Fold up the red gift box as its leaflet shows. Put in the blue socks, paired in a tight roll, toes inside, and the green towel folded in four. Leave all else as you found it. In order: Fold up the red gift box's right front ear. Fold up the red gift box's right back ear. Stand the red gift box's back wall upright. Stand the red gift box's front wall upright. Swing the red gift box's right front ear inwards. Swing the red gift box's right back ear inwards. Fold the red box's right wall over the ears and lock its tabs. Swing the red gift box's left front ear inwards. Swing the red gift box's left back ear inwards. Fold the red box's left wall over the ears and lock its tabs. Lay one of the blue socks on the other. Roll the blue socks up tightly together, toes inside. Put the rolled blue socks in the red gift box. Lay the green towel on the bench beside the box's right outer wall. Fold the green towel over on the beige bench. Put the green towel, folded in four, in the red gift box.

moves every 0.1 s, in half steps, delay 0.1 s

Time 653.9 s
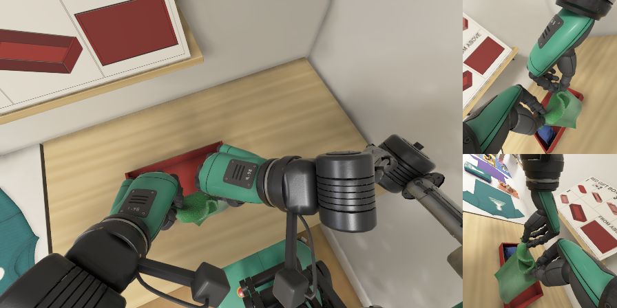C567 R491593270481598507407479532001t518539625i519557627m505552625r488547620l472548609e583605288 L473594264500600500495500400002t511461624i520446626m504443626r487452621l472451609e422570175

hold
R500508500 L501508498
R500518500 L501518498497500500500
R500528500 L500528500
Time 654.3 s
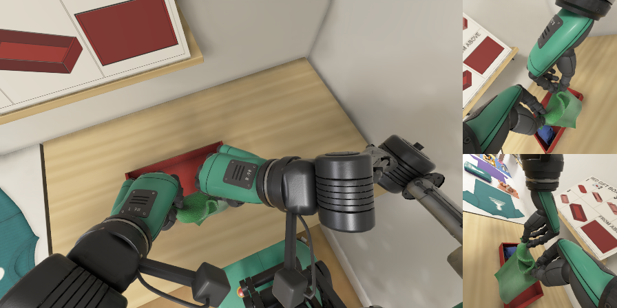C567 R491595270481598507407479532001t518539625i519557627m505552625r488547620l472548609e583605288 L473595264500600500495499400002t511461624i520446626m504443626r487452621l472451609e422570175

R499534502 L499532504
R496536507 L496536507
R495536514 L494536513503500500500
R490534526500500503500 L490534523506500500500
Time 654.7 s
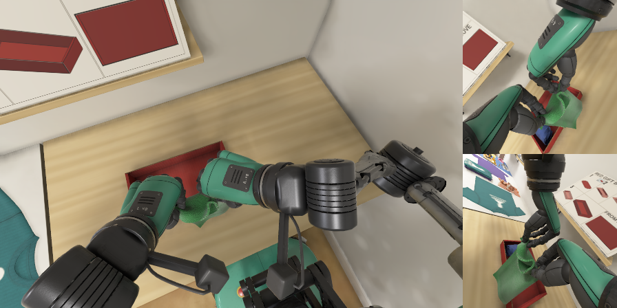C567 R491601271481598507407479532001t518539625i519557627m505552625r488547620l472548609e586609287 L473602265500600498495498400002t511461624i520446626m504443626r487452621l472451609e422572174

R487532536502500504500 L487532533508500499500
R486528541503500505500 L484528537511500499500
R486526541503500505500 L484526537513500501500
R486526538502500507500 L484526537511498499500e499504504
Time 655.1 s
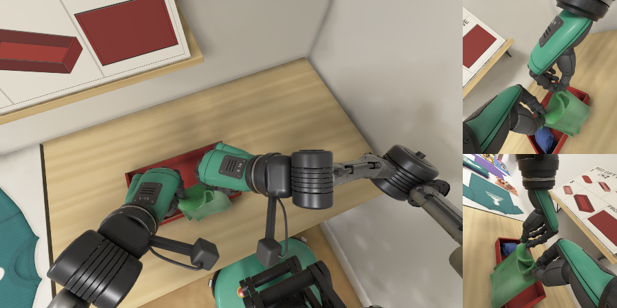C567 R488607278478597508408476531001t518539625i519557627m505552625r488547620l472548609e590612286 L470609272500600505495505400002t511461624i520446626m504443626r487452621l472451609e422574175

R486526538502500507500 L484524537511498499500e501500508
R486526538502500507500 L484524537511498499500
R486524538503502505500 L484524537511498499500
R487528536502502504500 L487528536510498501500
